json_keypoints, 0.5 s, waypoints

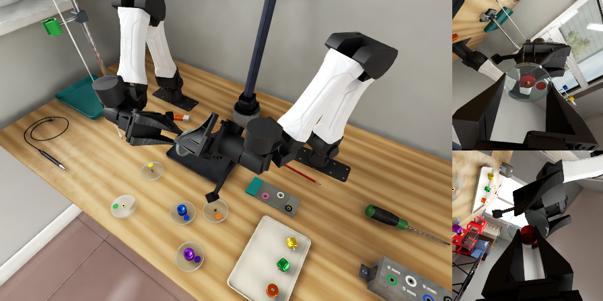R 338 -5 187, 0 100 0, -63 -1 78, 24. L 343 18 190, -3 -100 1, 64 -1 77, 69. Camera 618 312 634, -53 -35 -77, -54 84 -1
{"right": {"points": [338.3, -124.7, 186.7, 351.9, -4.6, 170.2, 324.1, -4.8, 204.4]}, "left": {"points": [346.5, 138.1, 188.5, 371.8, 17.9, 224.1, 314.7, 18.5, 156.1]}}

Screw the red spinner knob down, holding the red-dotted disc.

{"right": {"points": [336.9, -124.8, 191.8, 329.2, -4.7, 163.3, 344.1, -4.9, 221.4]}, "left": {"points": [347.2, 138.6, 191.8, 334.4, 18.6, 229.1, 351.7, 18.7, 152.2]}}
